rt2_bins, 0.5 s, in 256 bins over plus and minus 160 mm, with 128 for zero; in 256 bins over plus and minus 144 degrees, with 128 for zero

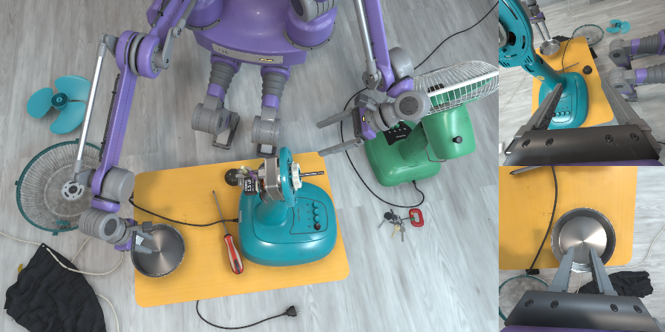R 636 -151 416, -6 25 -97, 97 23 0, 29. L 297 277 636, 18 -73 -66, -98 -19 -6, 76. Camera 810 194 1548, -39 -9 -92, -22 97 0

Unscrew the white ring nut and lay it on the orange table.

0 127 101 184 128 128 128 127 192 161 191 115 124 128 12
